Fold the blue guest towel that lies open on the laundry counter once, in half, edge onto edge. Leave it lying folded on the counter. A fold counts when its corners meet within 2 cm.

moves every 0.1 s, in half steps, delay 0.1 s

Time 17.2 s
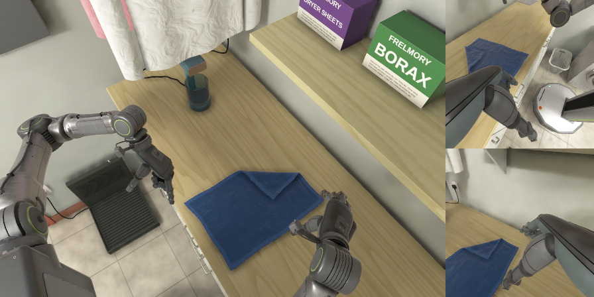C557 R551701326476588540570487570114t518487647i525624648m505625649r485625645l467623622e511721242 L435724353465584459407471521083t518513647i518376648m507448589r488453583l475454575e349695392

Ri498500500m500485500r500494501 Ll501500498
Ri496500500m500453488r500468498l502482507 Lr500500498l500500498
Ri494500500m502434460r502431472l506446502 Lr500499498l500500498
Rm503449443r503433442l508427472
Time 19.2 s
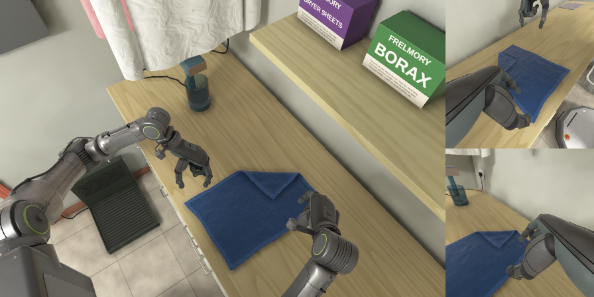C557 R544722336464590525547494588042t518513648i518592649m507552588r488548579l475547571e507722245 L472733367492592461402485484037t518482648i518408649m508448588r488452579l474453571e376721383

R478560525498474501500t500504499i500494499 L610522537513466487500t500499500i500502500m499500500r499500500l501500500
R478560525498474501500t500499500i500499500 L610522537514464489500i499500500m500500501
R475562525496476500500t500501500 L612522536514464489500t500499500i499495500m500500501r500500501l500500501
R475562525496476500500i499500500 L612520536515464490500i500498500
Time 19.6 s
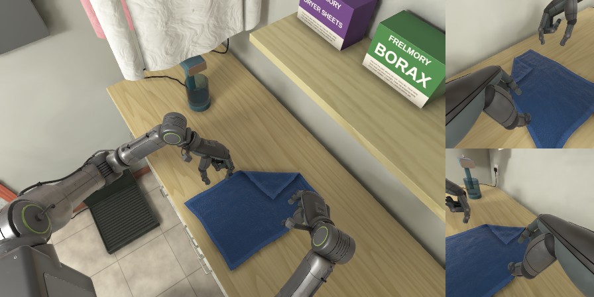C557 R541733341460590518533496594037t518516648i518590649m507552588r488548579l475547571e506721247 L491737374505594467407493464033t518481648i518411649m507448588r488452579l475453571e392730375

R475560525497478499500t501511499i501490499m500500498r500500498l500500498 L607518532514466492500
R478552521497480499500t500502500i500501500m500500501r500499500l500499500 L595516528512468493500
R482540516499484498500t499500500m500500501 L578514522510474494500
R486528508499488498500r500500501l500500501 L554508516510480494500
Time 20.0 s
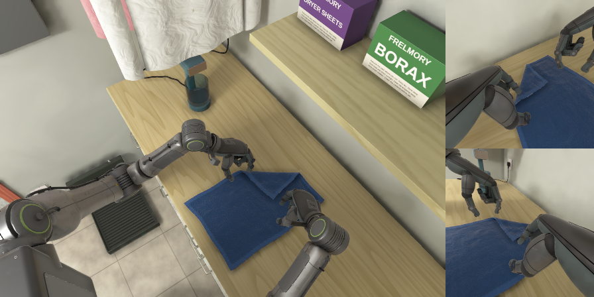C557 R537743345459590510521498598031t518522648i518589649m507552588r488547578l474546571e505718250 L508740379514596474415499448032t518479648i518409649m507448588r488452579l475453571e408735366

R490518504500492500500 L537504510507486496500
R494508501
hold
hold
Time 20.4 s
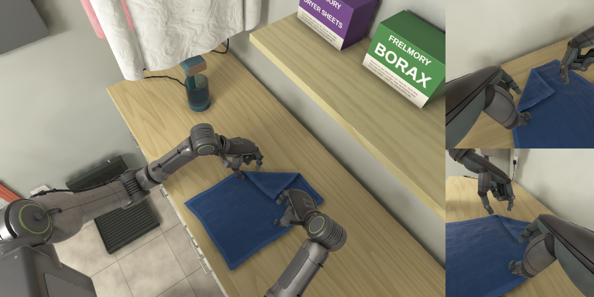C557 R536745346458590509517499598033t518520648i518591649m507552589r488548579l474546571e505718250 L513741381517596478418501443032t518479648i518409649m507448588r488452579l475453571e412736363

L499498498502500499500
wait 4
L501496497
hold
hold
R500500496
R502508496
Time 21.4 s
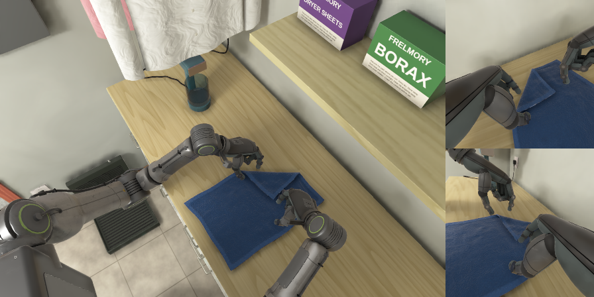C557 R536745346458590509517498598033t518520648i518591649m507552589r488548579l474546571e505718250 L514741381517596478418502443032t518479648i518409649m507448588r488452579l475453571e412737362

R504518495
R506528494502500499500
R506532494
R505532492
